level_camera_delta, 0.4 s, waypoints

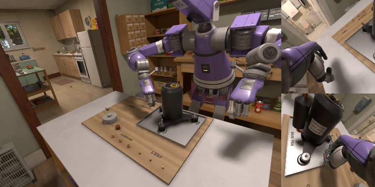R 12 371 691, -1 100 0, 14 0 -99, 7, tips 14 34 124, 24 56 125, 6 56 125, -10 43 56. L 307 324 436, 0 100 0, 78 0 63, 18, tips 17 -24 106, 17 -70 107, 6 -44 74, -10 -41 66. Base. Camera 454, -5 40 92, 99 13 0

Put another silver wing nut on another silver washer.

R558500522500482499493t502515495i498492497m500493497r500500500 L500500500500500500499t500500500i500501500m500500500r500500500 B500500500
